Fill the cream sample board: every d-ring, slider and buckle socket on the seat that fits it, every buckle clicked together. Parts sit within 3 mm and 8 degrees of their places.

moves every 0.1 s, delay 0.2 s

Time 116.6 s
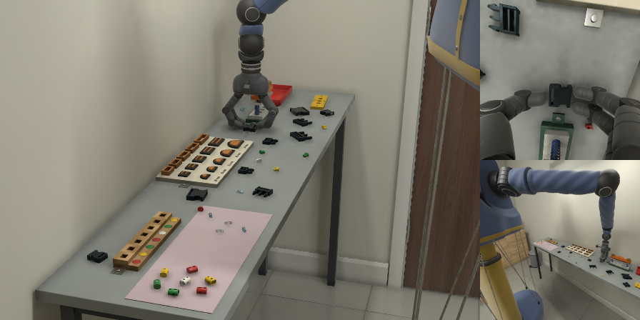C520 R510677803500600501403500523041t500468659i515531660m485531660e590515789

Rt500505500i500495500m500495500
Rt500498500i500495500m500498500
Rt500500499i500499499m500499499
Rt500502498i500498499m500497499
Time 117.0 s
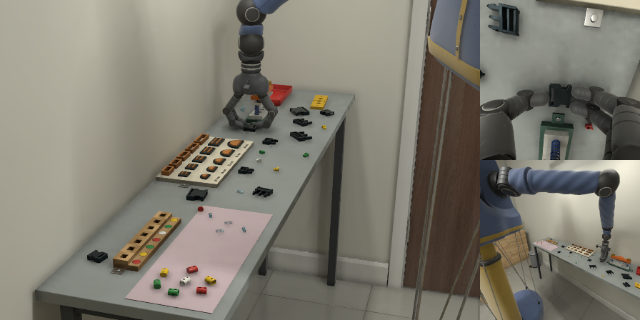C520 R510677803500600501403500523033t500471659i515527661m485527661e589516789

Rt500506497i500497498m500495498
Rt500505498i500497499m500496499
Rt500503499i500498499m500497499
R501498499t500502500
R501497499
Rt500503500
R501496499
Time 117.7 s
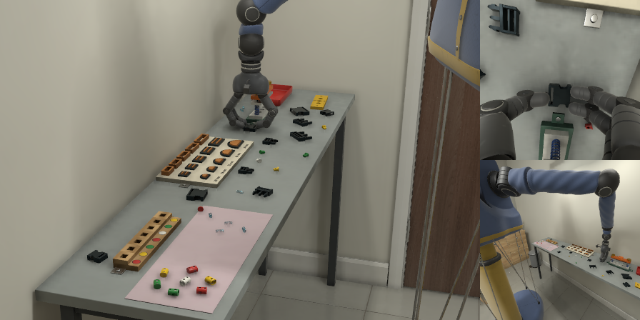C520 R510677803500600501403500523031t500472658i515526660m485525660e589515789

R501493499t500503499i500498500
R501490499
R501482500t500503499i500497500m500497500
R501476499t500504498m500496499
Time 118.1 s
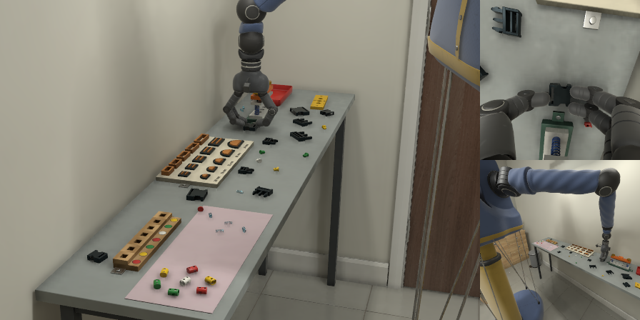C520 R510675803500600501403500523030t500472658i515525660m485525660e590515789

R501479499i500496499
R500486499t500505498m500495498
Rt500506498i500495498
R501498499m500494498
